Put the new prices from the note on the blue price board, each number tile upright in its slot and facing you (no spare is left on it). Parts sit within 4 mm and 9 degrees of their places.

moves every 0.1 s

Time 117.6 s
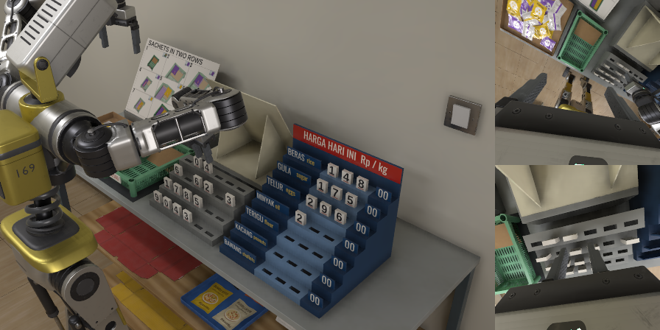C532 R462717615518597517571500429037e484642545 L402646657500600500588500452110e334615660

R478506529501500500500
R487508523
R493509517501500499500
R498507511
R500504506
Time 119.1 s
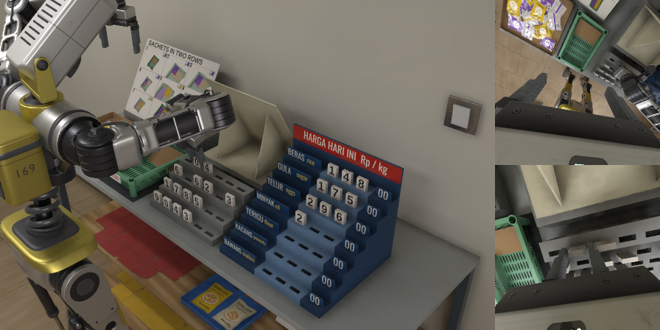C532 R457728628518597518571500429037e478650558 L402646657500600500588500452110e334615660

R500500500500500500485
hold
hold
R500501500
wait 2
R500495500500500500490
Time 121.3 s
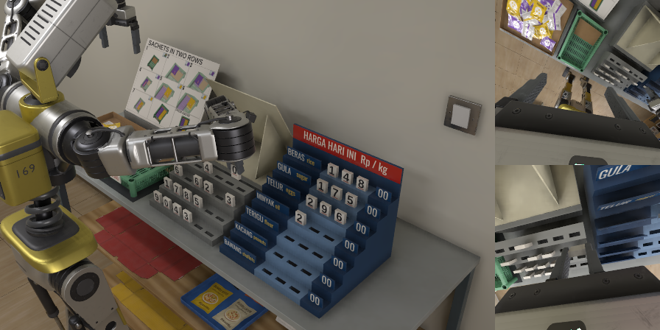C532 R490711586518597519571501429029e489642508 L402646657500600500588500452110e334615660

R541501463e495506457
R541502463e493506462
R541502463e491506463
R541502463
R540501463
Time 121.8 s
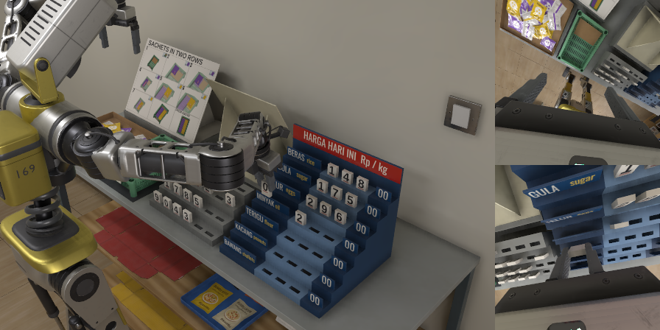C532 R511712565518597519571501429029e484646487 L402646657500600500588500452110e334616660

R540501463
R541502463
R541503465
R539506472
R536510480
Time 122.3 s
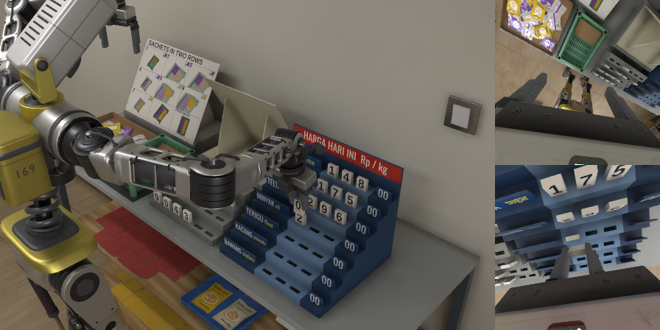C532 R531714547517597519571501429029e480649478 L402646657500600500588500452110e334615660

R530514489
R522514496e506497513
R512512500
R506509502
R502508501
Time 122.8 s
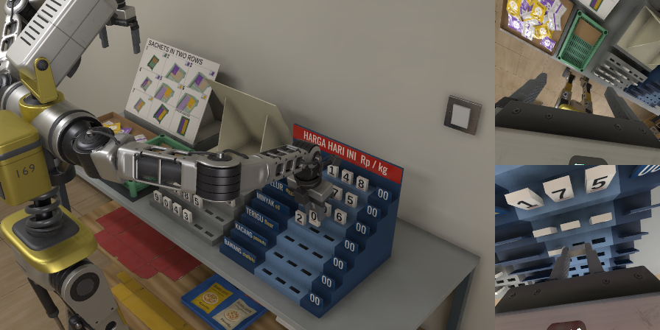C532 R540721545518597518571501429029e482649483 L402646657500600500588500452110e334615660

R501504501
R500502500
hold
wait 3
R499504501
R499509501
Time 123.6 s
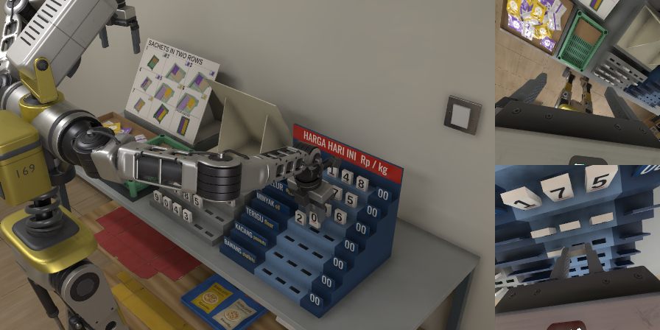C532 R540722545518597519571501429029e483650483 L402646657500600500588500452110e334615660

R500511501
R500510500500500499500
R500509500
R500508499
R501508500
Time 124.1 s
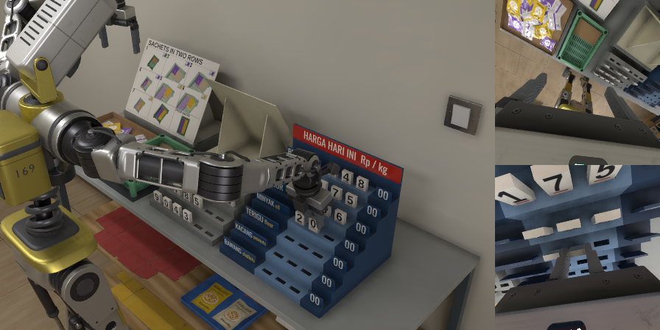C532 R539727545519597518571500429029e483651484 L402646657500600500588500452110e334615660

R500505500
hold
R500501500
hold
hold
R500501500500501500514
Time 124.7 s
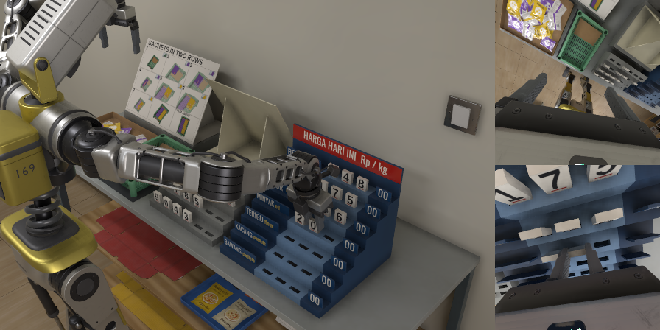C532 R539728545519596519571500429029e483651485 L402646657500600500588500452110e334615660

R500501500500501500508
hold
hold
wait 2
R498493498
R496486496
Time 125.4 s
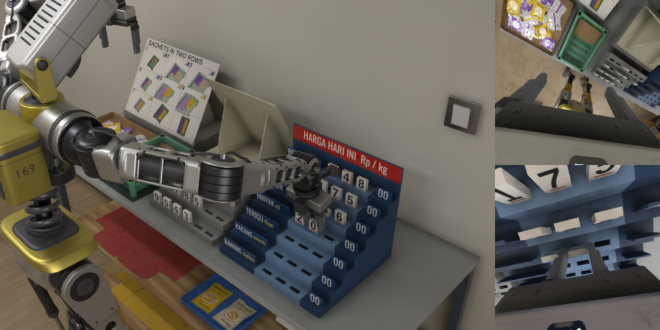C532 R539728545519597518570500429037e483651484 L402646657500600500588500452110e334615660

R493480493
R489477494
R481479499
R473483506
R466492516
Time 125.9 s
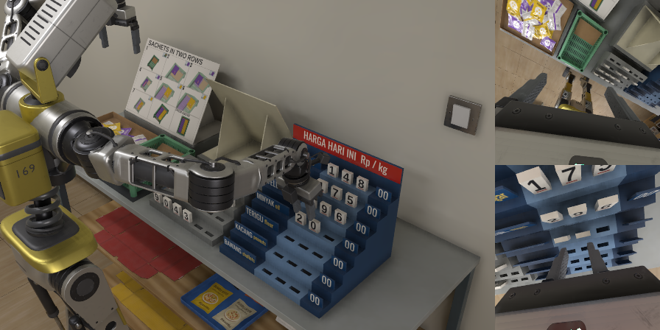C532 R531717544519596518570500429037e479650476 L402646657500600500588500452110e334615660

R461502524
R459507528499499501500
R460508529e507495514
R460507528e508493516
R459506528
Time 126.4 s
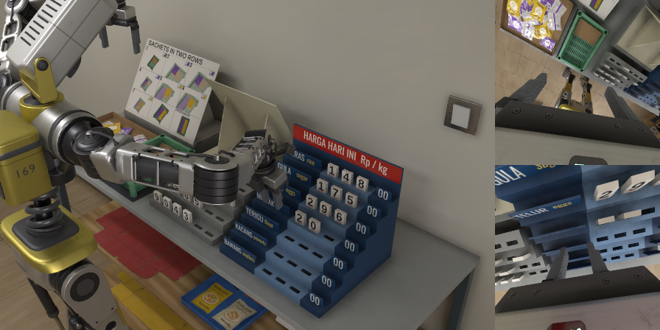C532 R510720559519597518571499429037e482649482 L402646657500600500588500452110e334615660

R459507528
R460507528
R460507528
R461507527e509497534
R466508526e508497534
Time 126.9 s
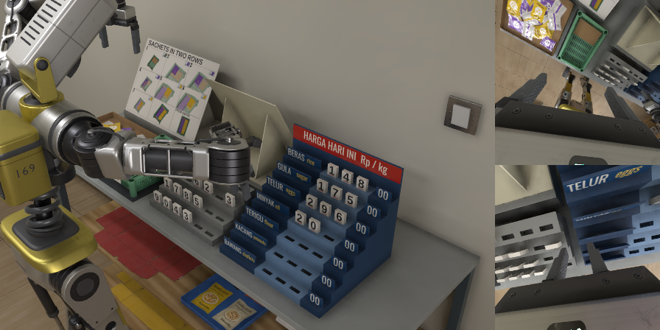C532 R489723575519597518571499429037e488647497 L402646657500600500588500452110e334615660

R474510524e505498535
R484511520e503503529
R492510515e502504519
R497506510
R499505505
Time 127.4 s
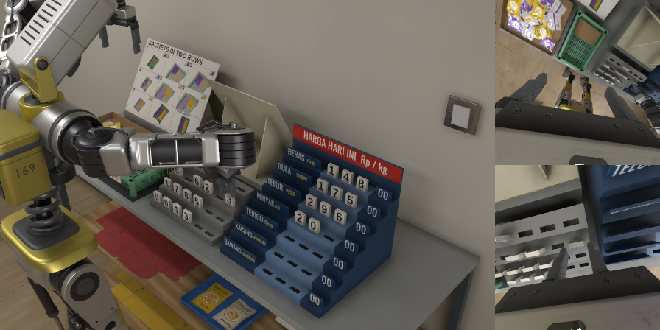C532 R482728585518597518570499429037e490648511 L402646657500600500588500452110e334615660

hold
hold
hold
R501507501501499500500
R502515502
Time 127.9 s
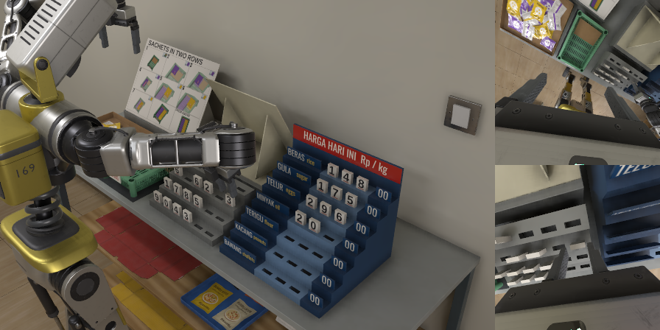C532 R482730586518597519571500429037e490649511 L402646657500600500588500452110e334615660

R503517503
R503513503
R502508502
hold
R500501500
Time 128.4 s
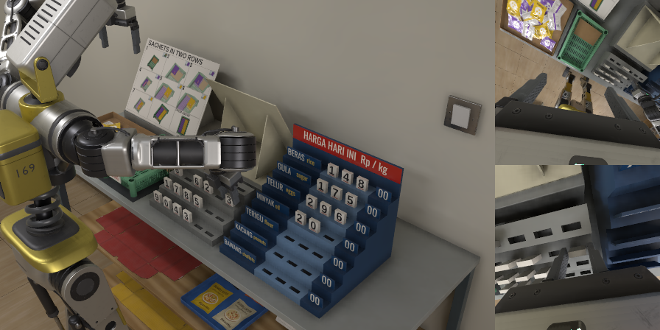C532 R483736586518597519571500430037e490652513 L402646657500600500588500452110e334615660

R500500500500500500485
hold
R500500500
hold
hold
R500500500500500500490
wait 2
R500495500
R499489500
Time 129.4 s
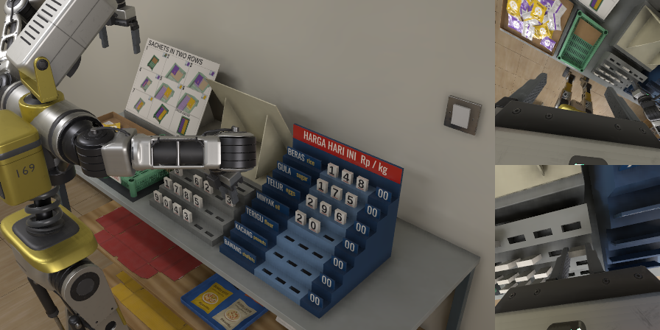C532 R483735586518597519571500430029e490652513 L402646657500600500588500452110e334615660

R498482498
R497477494
R497472489
R500471483e497486478
R511473478
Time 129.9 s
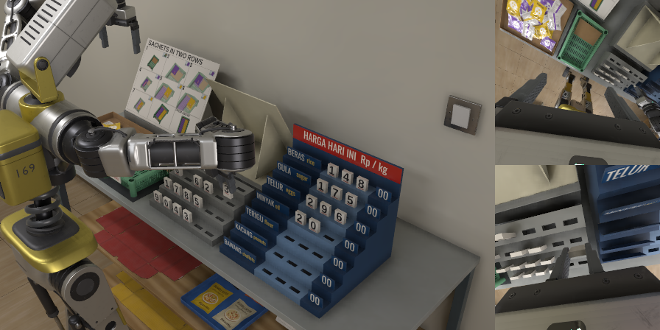C532 R482722582519596519571500430029e489646505 L402646657500600500588500452110e334615660

R522477474
R534486470
R542494469
R546498469
R546498469
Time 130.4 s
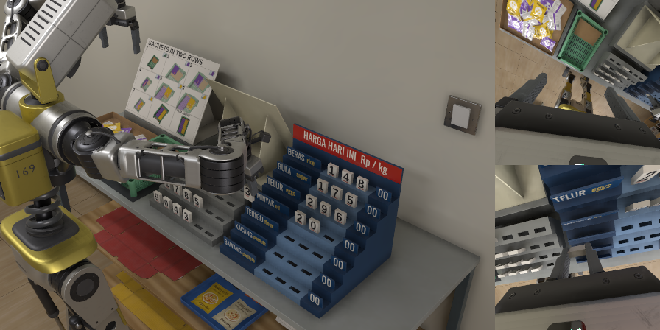C532 R499715566518597519571501430029e483648485 L402646657500600500588500452110e334615660

R546498469e489503476
R546498469
R546498469
R546499468
R546498468
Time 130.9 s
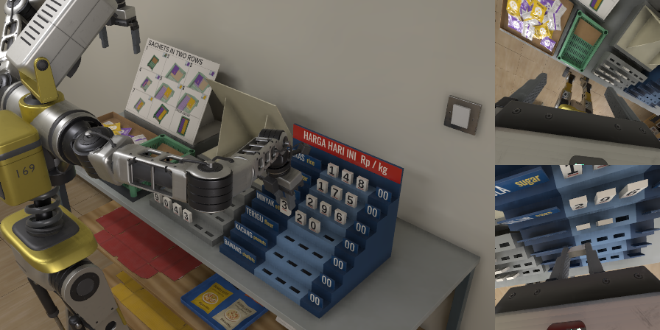C532 R523714548518597519571501430029e478650476 L402646657500600500588500452110e334615660

R546498470
R543502477
R540506485
R532510493e508496517
R523512498
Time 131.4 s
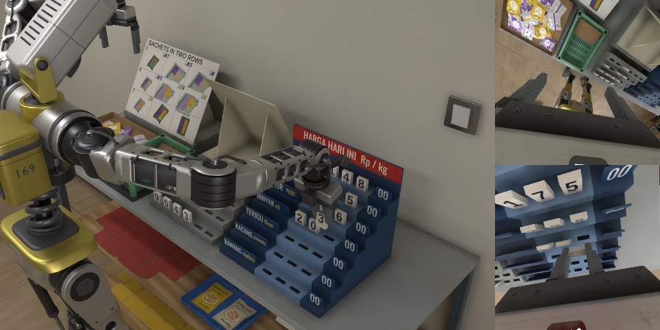C532 R543716536517597519571501430029e481650480 L402646657500600500588500452110e334615660

R513511501
R506510501
R502507501
R500504501
hold
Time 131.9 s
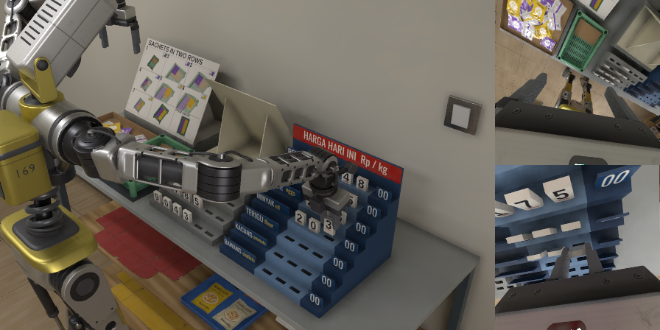C532 R548721536518597519571500430029e483650483 L402646657500600500588500452110e334615660

hold
hold
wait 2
R500506500500501500500
R501511501
R501512501
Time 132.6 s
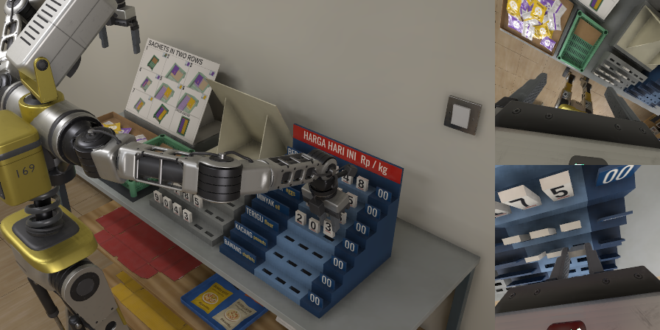C532 R548723537518597519571500429029e483651484 L402646657500600500588500452110e334615660

R500510500
R500509499
R500508499
R500509500
R500505501
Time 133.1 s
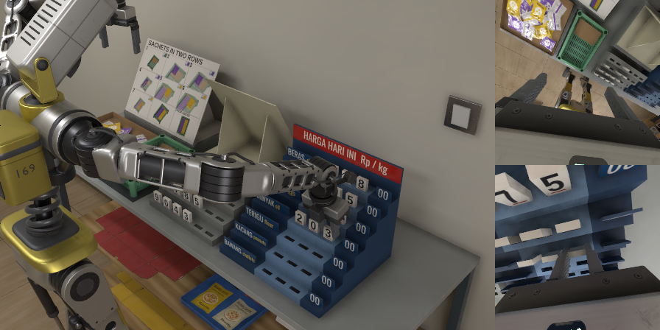C532 R548728536518597519571500429029e484652485 L402646657500600500588500452110e334615660

R500502500
hold
hold
R500502500499500500514
R500502500499500500508
hold
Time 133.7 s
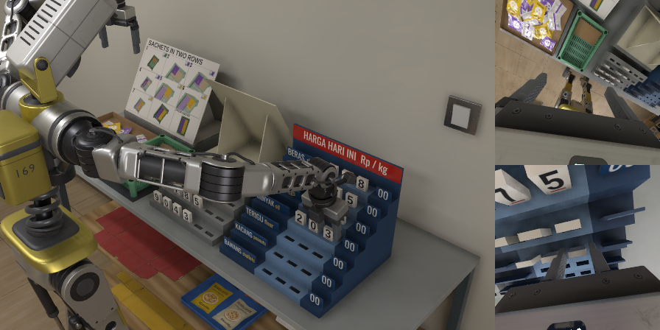C532 R548729537518597518571500429037e484652486 L402646657500600500588500452110e334615660

hold
hold
hold
R498493498
R496485496
R493479493
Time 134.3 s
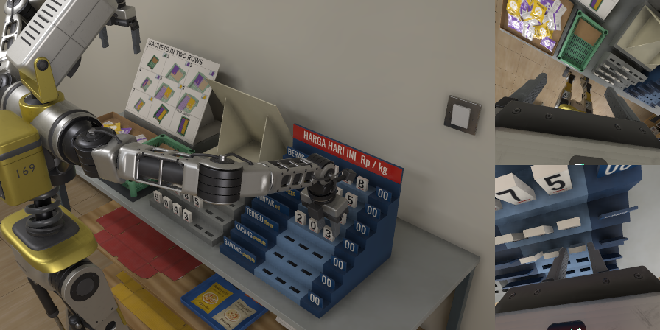C532 R547725535518597518571500429037e483651484 L402646657500600500588500452110e334615660

R489478493
R481480499
R473484507
R464493517
R458501526
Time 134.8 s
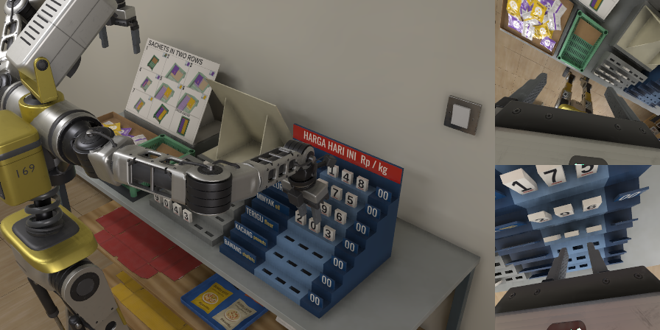C532 R533717540519597518571500429037e478651475 L402646657500600500588500452110e334615660

R456506530
R456506530e502497506
R456506530501500501500e505495509
R456505530e507495514
R455506529
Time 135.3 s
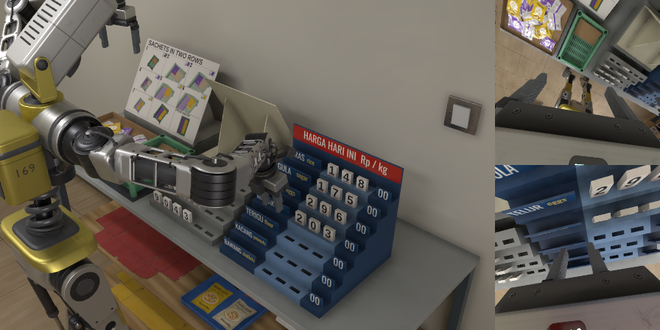C532 R510720557518597518570500429037e480649479 L402646657500600500588500452110e334615660

R456506529
R456506530
R456506530
R456506530e511495538
R456506529e510494542
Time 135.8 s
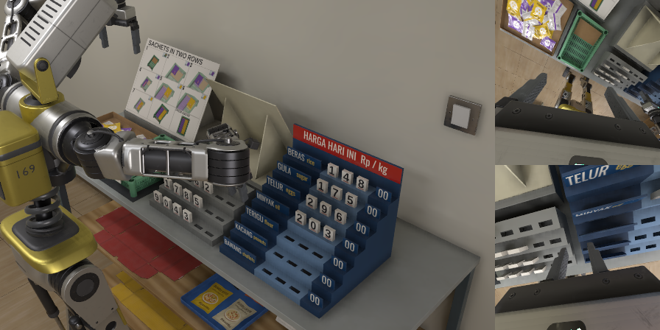C532 R487724574518597518570500429037e487648494 L402646657500600500588500452110e334616660

R456505529
R455505529
R455506529
R456506530e498503554
R456506530e494503555
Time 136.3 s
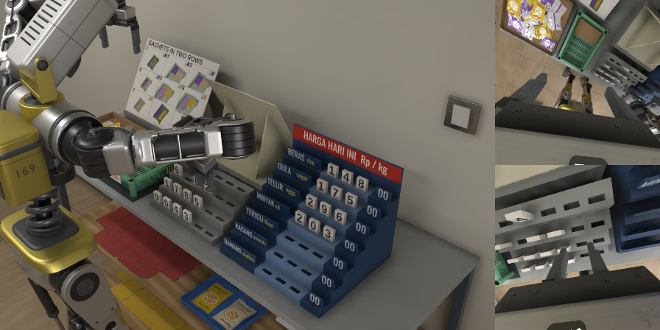C532 R464727591519597518570500429037e490648520 L402646657500600500588500452110e334615660

R456506529e490504554
R456505530
R456505530
R456505529
R458506529e474509546
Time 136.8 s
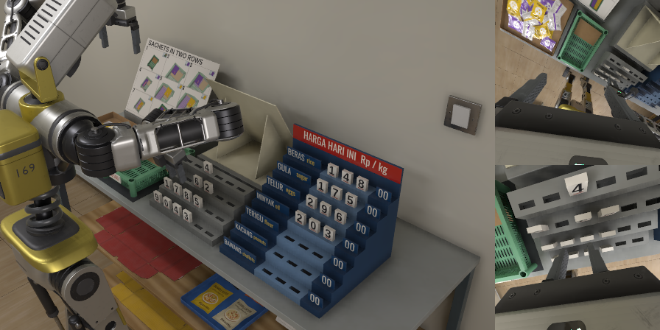C532 R441729607518597518570500429037e483652549 L402646657500600500588500452110e334615660

R465509527e476507538
R474511525
R484511520
R492510516
R497508509
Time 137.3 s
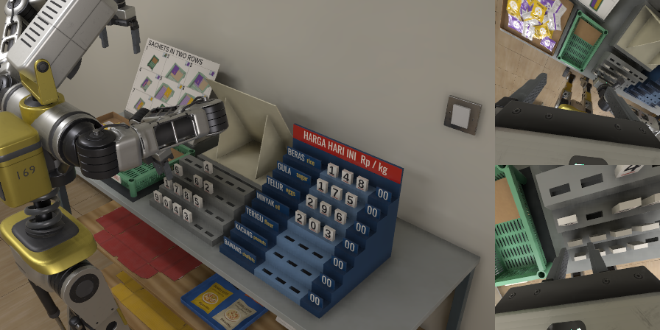C532 R432735619518597518570500429037e473657564 L402646657500600500588500452110e335616660

R499505505
hold
hold
hold
R502508502
R504516503500499500500
